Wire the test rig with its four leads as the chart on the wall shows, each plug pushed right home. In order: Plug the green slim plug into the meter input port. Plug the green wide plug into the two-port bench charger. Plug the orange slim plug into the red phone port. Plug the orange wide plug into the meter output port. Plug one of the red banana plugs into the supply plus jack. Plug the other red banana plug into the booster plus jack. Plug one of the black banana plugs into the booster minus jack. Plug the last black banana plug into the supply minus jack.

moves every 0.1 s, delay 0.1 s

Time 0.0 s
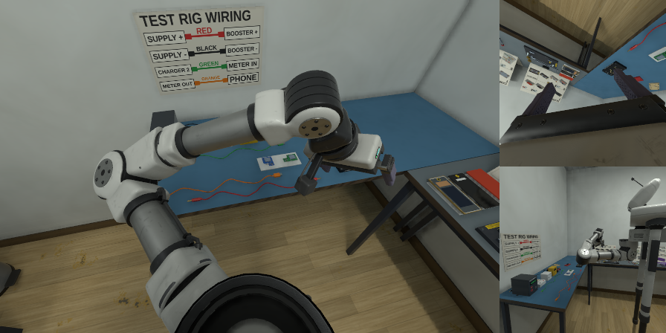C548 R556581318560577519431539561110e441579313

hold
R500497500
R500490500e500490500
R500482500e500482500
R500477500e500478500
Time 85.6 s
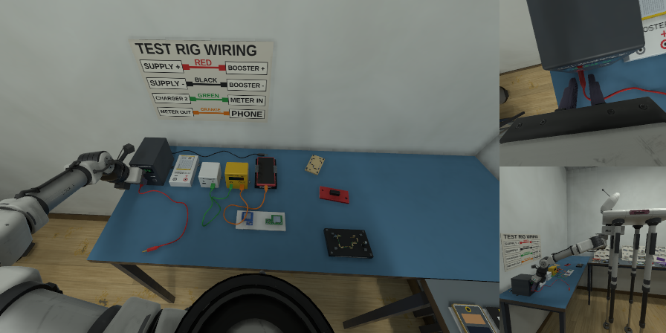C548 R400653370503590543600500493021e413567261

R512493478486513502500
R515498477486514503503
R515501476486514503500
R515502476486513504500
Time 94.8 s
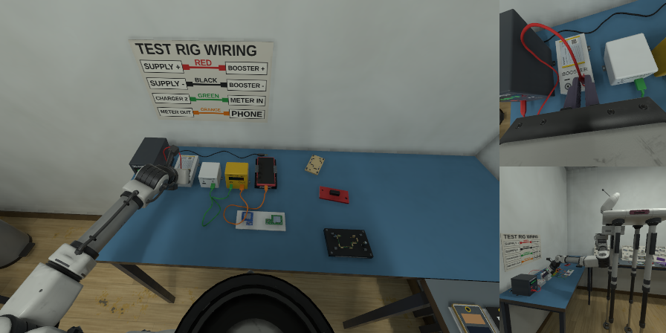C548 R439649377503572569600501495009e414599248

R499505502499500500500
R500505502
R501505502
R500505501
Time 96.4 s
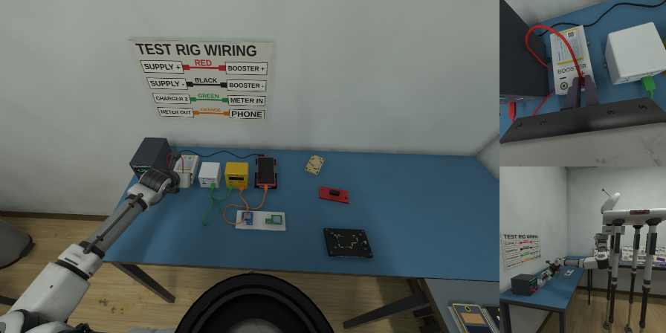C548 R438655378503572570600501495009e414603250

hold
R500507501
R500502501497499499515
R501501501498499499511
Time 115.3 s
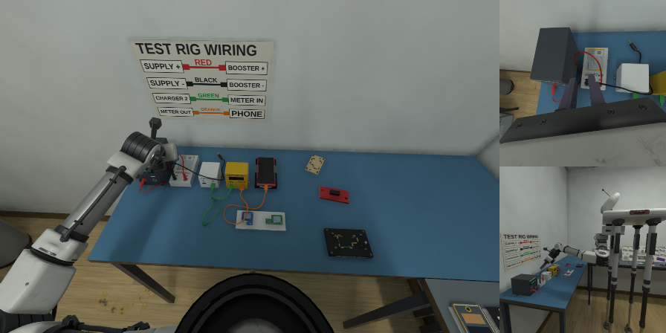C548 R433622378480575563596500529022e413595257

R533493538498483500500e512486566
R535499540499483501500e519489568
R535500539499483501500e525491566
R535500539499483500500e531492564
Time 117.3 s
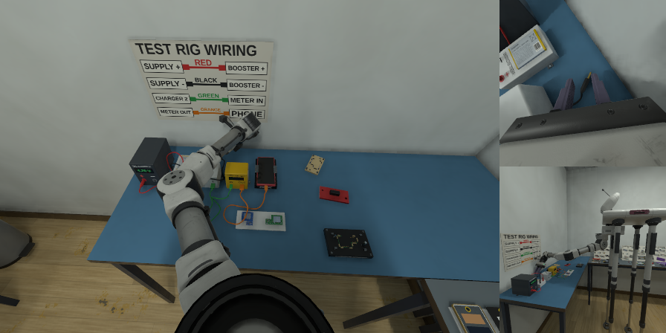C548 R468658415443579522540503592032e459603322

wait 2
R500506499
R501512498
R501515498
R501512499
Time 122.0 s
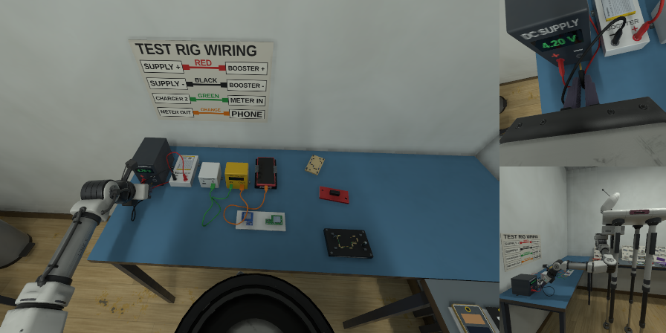C548 R408657363503579562600500496009e417610236

R499506501
hold
hold
hold
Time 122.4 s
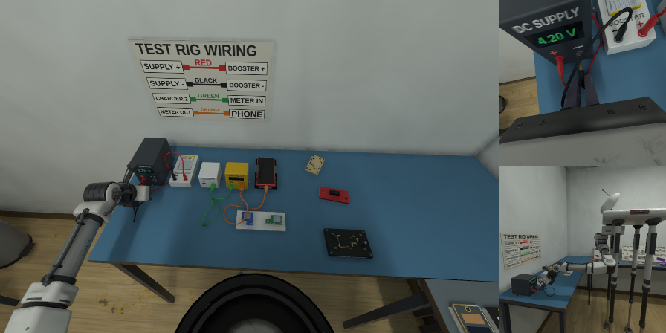C548 R407659363502579561600500496009e417610236

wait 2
R500499501
R501498502
R502497503
R503497504
R502498504
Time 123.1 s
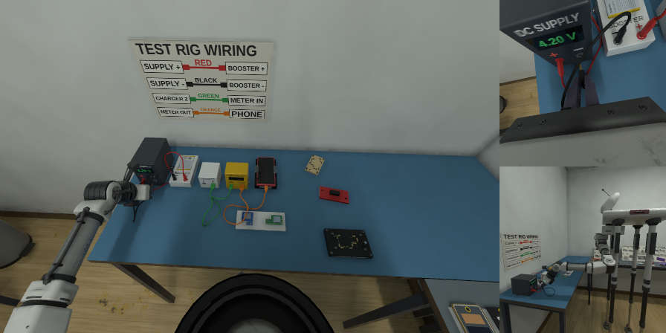C548 R408658364502579562600500496009e417610237

R502498504
R501499503
R501499504
R501500504
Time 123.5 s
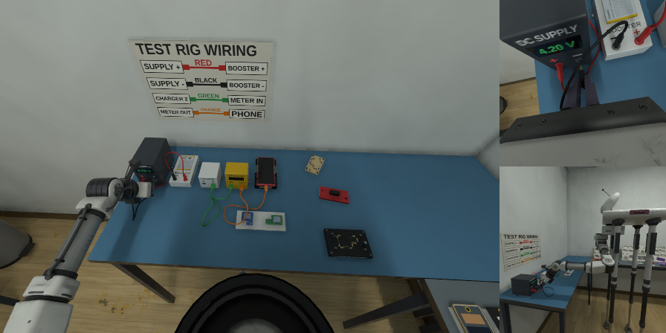C548 R409657366502579561600500496009e417610239

R501501505
R501501505
R500500505
R500500505
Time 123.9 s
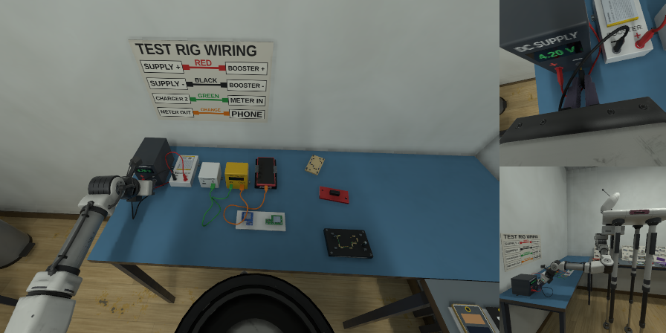C548 R409657368502579561600500496009e417610241

R500500506
R500500507e498496506
R500500507
R500500508
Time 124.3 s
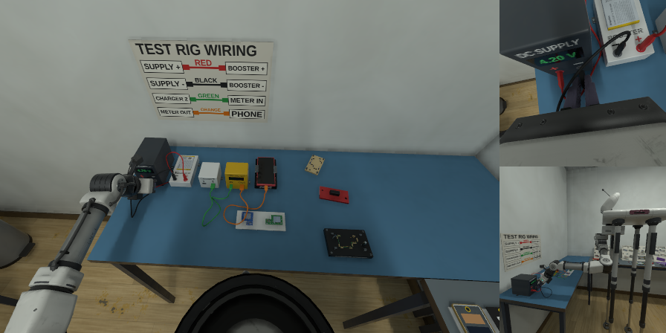C548 R409657370503579561600500496009e416608243

R501500509
R501500510
R501500510
R500500511
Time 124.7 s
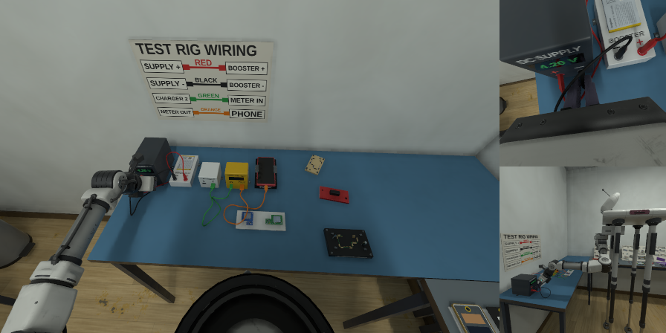C548 R409657371503580560600500496009e416608246

R500500512
hold
R500501501500500500500
hold
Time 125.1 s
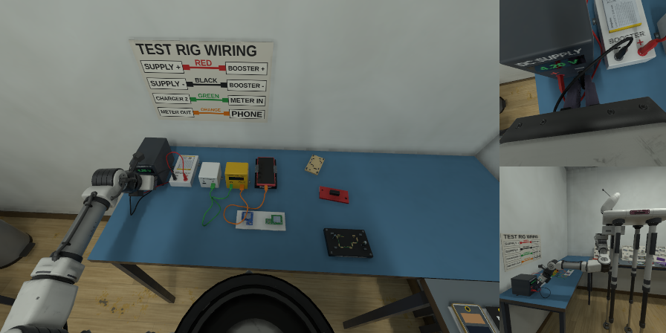C548 R409657372503581559600499496009e416608246

hold
hold
hold
hold
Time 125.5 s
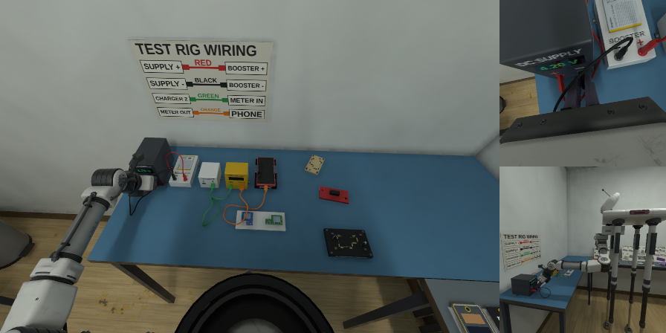C548 R409657371503581559600499496009e416608246

R500501501
R500501501500500500514
R500501501500500500511
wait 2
R500499498
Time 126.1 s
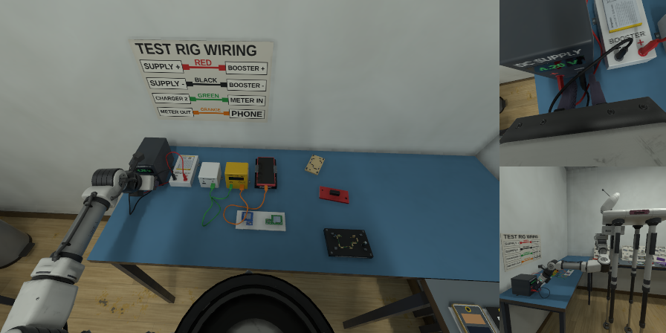C548 R409657371503581559600499496023e416608246

R500493491
R499485483
R498475476498500500500
R499467472495500500500e494475481
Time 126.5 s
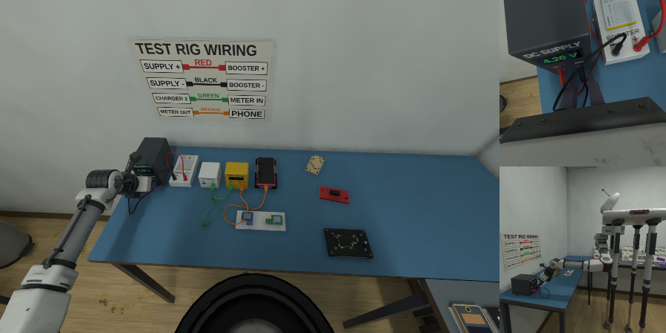C548 R409651365503581558600500496020e415605240

R502462473491501500500
R505460476488501501540
R508463481487501501540
R509468485489501500540
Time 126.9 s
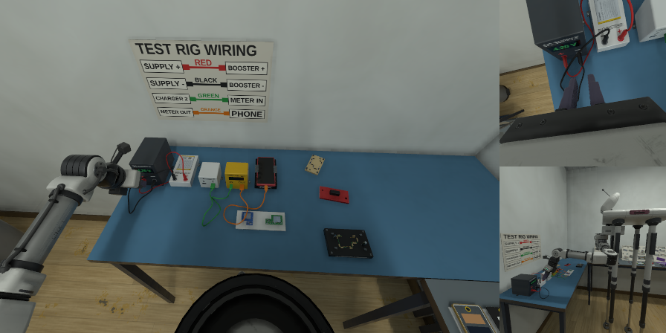C548 R410637355502588548600500496020e413595236

R508478490493501500540e497476504
R505487494495500500540
R503492497497500500535
R502495499
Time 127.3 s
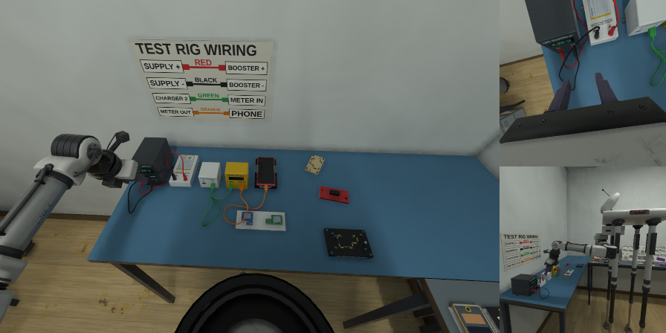C548 R413628351502592538600500495060e411584238

R501498499499500500500
hold
hold
hold
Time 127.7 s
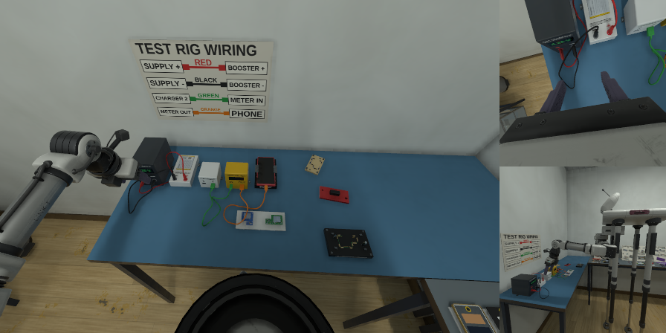C548 R413627351502593537600500495066e411583238

hold
hold
hold
hold
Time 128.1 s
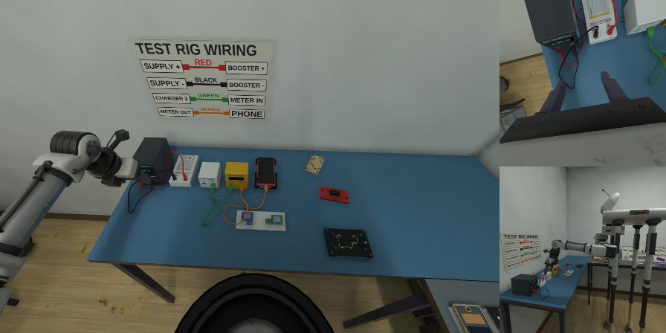C548 R413627351502593537600500495066e411583238

hold
hold
hold
hold
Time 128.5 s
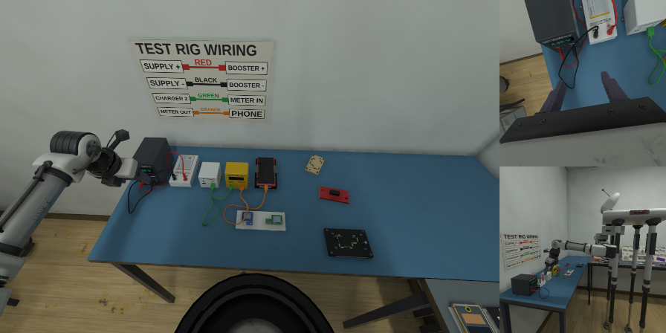C548 R413627351502593537600500495066e411583238

done
